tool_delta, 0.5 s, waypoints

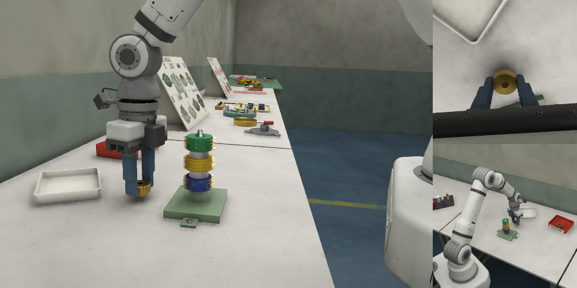R -130 225 554, 0 100 0, 43 0 90, 36. Camera 254, 1 25 97, 100 -4 0

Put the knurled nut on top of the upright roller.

R464510388500500497464
